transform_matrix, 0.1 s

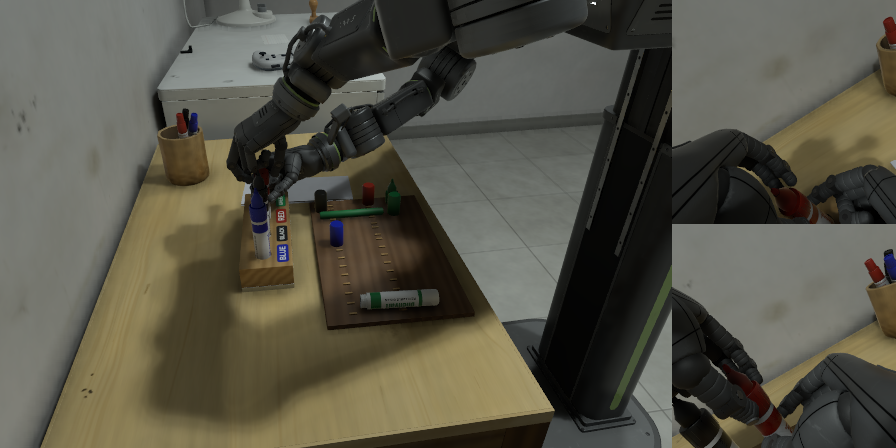R 564 12 828, 47 82 -33, 87 -50 -1, 6, tips 12 25 104, 13 51 106, 6 37 53, -9 36 47, -18 35 42. L 565 18 870, 1 -16 -99, -100 -9 0, 26, tips 13 -20 105, 20 -59 106, 5 -59 105, -8 -34 55, -18 -33 50. Base. Camera 555 682 1195, -13 -83 -54, -99 16 -1
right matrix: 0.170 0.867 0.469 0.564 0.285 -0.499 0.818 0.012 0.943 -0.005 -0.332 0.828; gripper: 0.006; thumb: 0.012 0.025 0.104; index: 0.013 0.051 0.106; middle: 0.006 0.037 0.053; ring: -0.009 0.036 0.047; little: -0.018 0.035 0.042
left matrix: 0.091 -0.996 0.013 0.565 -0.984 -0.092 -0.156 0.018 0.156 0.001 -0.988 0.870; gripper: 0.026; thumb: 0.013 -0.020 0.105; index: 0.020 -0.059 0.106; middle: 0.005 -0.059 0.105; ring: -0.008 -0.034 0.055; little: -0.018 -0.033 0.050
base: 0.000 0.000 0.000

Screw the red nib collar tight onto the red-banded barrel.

right matrix: 0.171 0.867 0.469 0.564 0.285 -0.499 0.818 0.012 0.943 -0.006 -0.332 0.828; gripper: 0.005; thumb: 0.012 0.024 0.104; index: 0.012 0.052 0.106
left matrix: 0.090 -0.996 0.013 0.565 -0.984 -0.091 -0.155 0.018 0.156 0.002 -0.988 0.870; middle: 0.005 -0.058 0.106; ring: -0.008 -0.033 0.055; little: -0.018 -0.033 0.049
